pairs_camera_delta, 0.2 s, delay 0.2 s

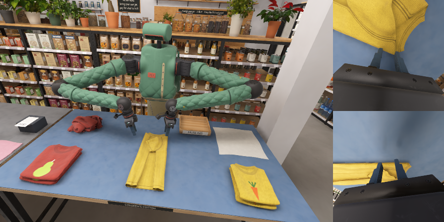R -211 138 1038, 21 87 45, -10 -44 89, 33. L 0 145 1067, -18 86 48, -16 -51 84, 33. Base. Camera 711, 5 -87 -49

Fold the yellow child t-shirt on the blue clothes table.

R: position x=+48 y=+1 z=+47 rotation rx=+2.0 ry=+6.8 rz=+3.8 | L: position x=+1 y=+8 z=+19 rotation rx=-1.4 ry=+8.4 rz=+5.9 | base forward=+0 left=+0 turn_left=+0.0
